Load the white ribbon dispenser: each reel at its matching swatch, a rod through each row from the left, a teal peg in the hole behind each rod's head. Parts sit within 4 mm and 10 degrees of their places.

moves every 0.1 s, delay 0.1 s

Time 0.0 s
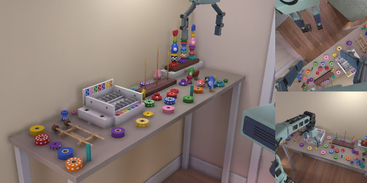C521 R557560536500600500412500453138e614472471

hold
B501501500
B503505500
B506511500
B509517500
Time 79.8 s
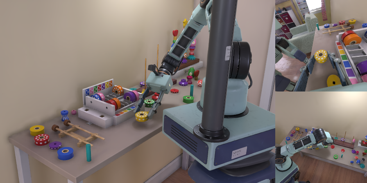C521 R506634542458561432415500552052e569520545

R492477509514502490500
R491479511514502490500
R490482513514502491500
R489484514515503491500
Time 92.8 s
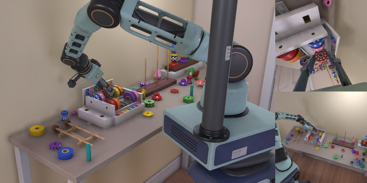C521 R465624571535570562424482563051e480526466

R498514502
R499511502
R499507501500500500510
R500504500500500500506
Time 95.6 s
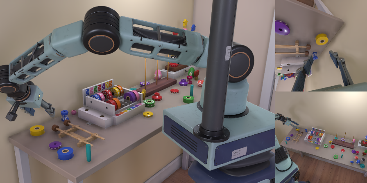C521 R408631519507571570401499510069e477540445

R495512496
R499506499500499500500
R499503500
hold
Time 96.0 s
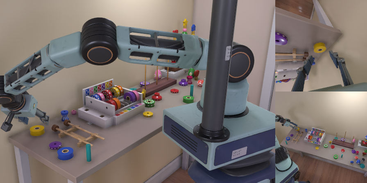C521 R405636516505571571400500507069e476546445

hold
R500500500
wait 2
R500505500
R500510500499500500500
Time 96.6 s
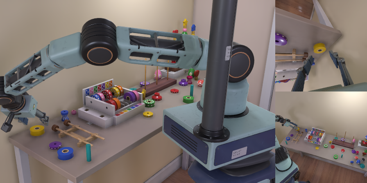C521 R404637516504571571400500506069e476546445

R500514500
R500515500
R500512499
R500507499500500500478
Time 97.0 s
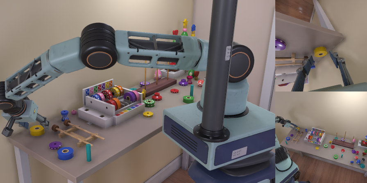C521 R404643516504571570400500506069e475550446

R500503500
R500502500
R500501500
hold
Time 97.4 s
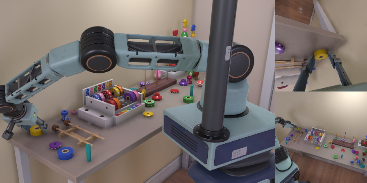C521 R404644516504571570400500506052e475551446

hold
hold
hold
R501493500
R502484501500500501500
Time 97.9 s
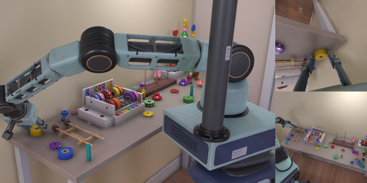C521 R404644516504571570400500506052e475551446

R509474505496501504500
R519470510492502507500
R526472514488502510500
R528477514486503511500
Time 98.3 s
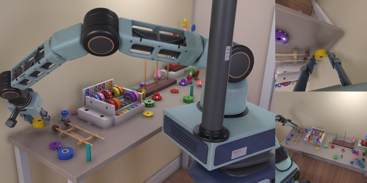C521 R409634518501575566400494507052e478536446

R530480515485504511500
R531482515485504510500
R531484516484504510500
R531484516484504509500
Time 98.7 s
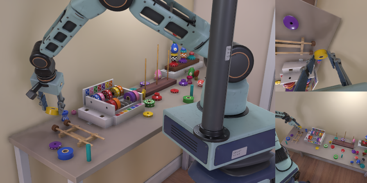C521 R423624526488588545404479516052e492505461

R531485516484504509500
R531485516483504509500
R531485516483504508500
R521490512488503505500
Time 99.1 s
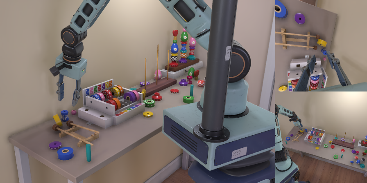C521 R435618532478594527408471527047e504494477

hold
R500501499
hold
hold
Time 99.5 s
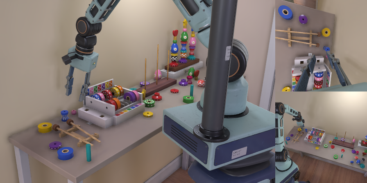C521 R440616535475595517410470532047e512490486

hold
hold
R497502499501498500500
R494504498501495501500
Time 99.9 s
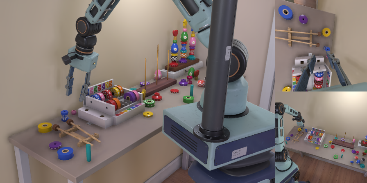C521 R440616536475595517410471532047e512490486

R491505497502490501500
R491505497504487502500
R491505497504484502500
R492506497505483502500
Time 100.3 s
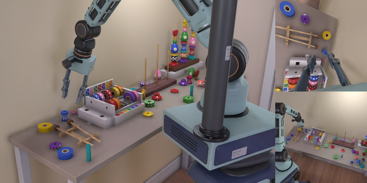C521 R436618534469594517406467512047e512491490

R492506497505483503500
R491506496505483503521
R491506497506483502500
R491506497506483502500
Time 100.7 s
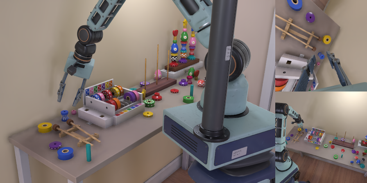C521 R433620533462591516407464488051e513492494

R491506496506484503500
R491506497507484503500
R491506496507484502500
R490505496507484502500
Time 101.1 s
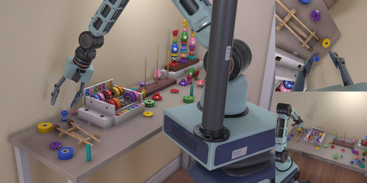C521 R428623531455588514417464458068e513495500

R491506497507484503500
R491506497508484503500
R491506497509485503500
R491506496509485503500
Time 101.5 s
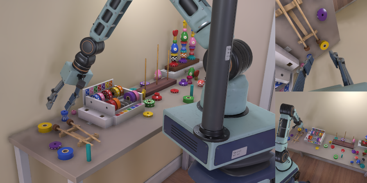C521 R424626529447584513431467435068e512498504

R491506496508485503500
R491506497509485503500
R491506497510485503500
R491506496510485503500
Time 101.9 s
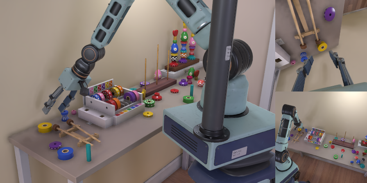C521 R420628528441580512448474419068e511500507

R492507496510485503500
R492507497510486503500
R491507497510486504500
R491507497510486504500
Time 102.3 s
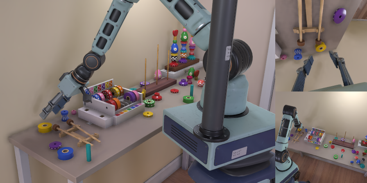C521 R417631526435575510468485406068e508504508

R493507498510488503500
R495507498509490502500
R496507498506493502500
R498507499503496501500
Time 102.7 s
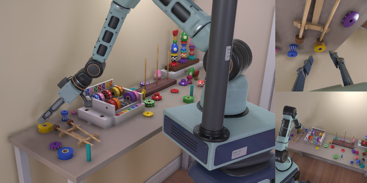C521 R414635525430571508487498401068e504508508

R499504500
R499502500501500500500
hold
hold
